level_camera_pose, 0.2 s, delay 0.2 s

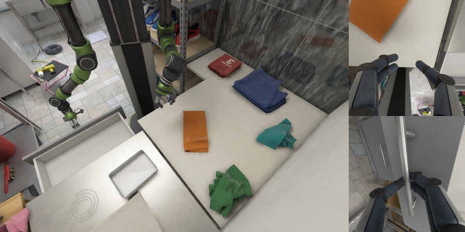R -637 919 526, 53 47 -70, 28 -88 -38, 0, tips 0 -6 143, 12 3 145, -12 3 146. L -62 687 559, 0 100 0, -83 0 -56, 37, tips 0 27 146, 12 -26 147, -12 -26 146. Base. Camera 1710, -2 82 57, 100 2 0
R341730381553547430528412462000t500500500i500500500m500500500 L484672390500600500417500444037t500500500i500500500m500500500 B500500500

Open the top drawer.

R341729382553547430528412462035t500473501i500523501m500522500 L485672390500600500417500444037i500499500
